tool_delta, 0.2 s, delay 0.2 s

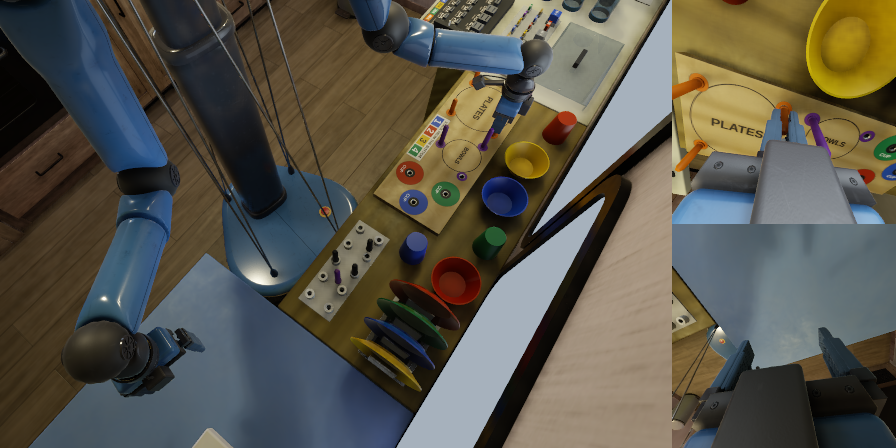R -313 728 52, 0 100 0, -75 0 -66, 94. L 399 854 654, 2 100 0, -47 1 -88, 12. Base. Camera 1671, -3 91 40, 100 3 0

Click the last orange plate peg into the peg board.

R501499500500500500500 L492503528499498500488 B500500500
